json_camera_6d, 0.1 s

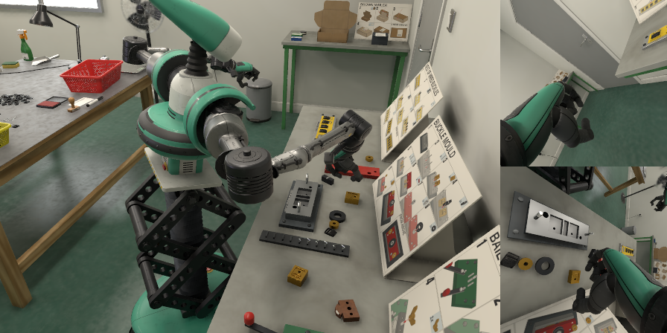R 282 39 1141, 48 75 46, -56 -15 81, 23, tips 16 21 106, 17 73 108, 7 44 74, -10 40 66, -21 39 59. L 1 -381 1817, 25 58 78, -82 55 -16, 14, tips 17 -27 106, 17 -67 108, 6 -44 74, -10 -40 66, -21 -39 60. Base. Camera 731, -1 -86 -51
{"right": {"position": [0.282, 0.039, 1.141], "rotation": [-0.678, 0.647, -0.349, -0.560, -0.148, 0.815], "gripper": 0.023, "thumb": [0.016, 0.021, 0.106], "index": [0.017, 0.073, 0.108], "middle": [0.007, 0.044, 0.074], "ring": [-0.010, 0.040, 0.066], "little": [-0.021, 0.039, 0.059]}, "left": {"position": [0.001, -0.381, 1.817], "rotation": [0.519, 0.597, -0.611, -0.819, 0.553, -0.155], "gripper": 0.014, "thumb": [0.017, -0.027, 0.106], "index": [0.017, -0.067, 0.108], "middle": [0.006, -0.044, 0.074], "ring": [-0.010, -0.040, 0.066], "little": [-0.021, -0.039, 0.060]}, "base": [0.000, 0.000, 0.000]}

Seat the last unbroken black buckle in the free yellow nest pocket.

{"right": {"position": [0.254, 0.072, 1.107], "rotation": [-0.672, 0.558, -0.486, -0.649, -0.128, 0.750], "gripper": 0.023, "thumb": [0.016, 0.020, 0.107], "index": [0.017, 0.073, 0.108], "middle": [0.007, 0.044, 0.074], "ring": [-0.010, 0.040, 0.066], "little": [-0.022, 0.039, 0.058]}, "left": {"position": [0.001, -0.381, 1.817], "rotation": [0.519, 0.598, -0.611, -0.819, 0.553, -0.155], "gripper": 0.014, "thumb": [0.017, -0.027, 0.106], "index": [0.017, -0.067, 0.108], "middle": [0.006, -0.044, 0.074], "ring": [-0.010, -0.040, 0.066], "little": [-0.021, -0.039, 0.060]}, "base": [0.000, 0.000, 0.000]}
